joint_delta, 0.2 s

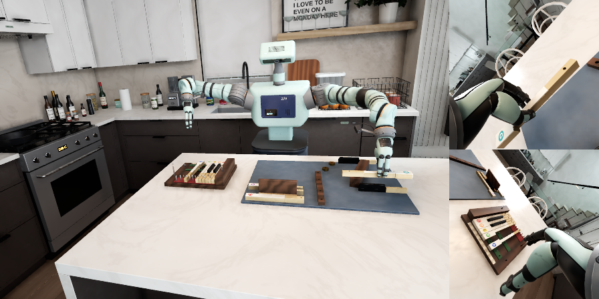R joints 135 119 -118 122 116 -70 33, 408 -390 1122, 0 0 -100, 97 25 0, 81, tips 13 -10 103, 20 89 104, 5 90 105. L joints 87 58 -79 45 110 -59 24, 701 404 1032, 1 0 -100, -100 -3 -1, 8, tips 13 -28 104, 20 -49 105, 5 -49 106. Torso joints 262. Base. Camera 1670 188 1450, -90 -29 -33, -28 96 -8

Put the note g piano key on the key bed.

R499505498497502501491500t500500499i500500500m500500500 L503502496510495500510492t501490497i499505498m500504498 B498487500
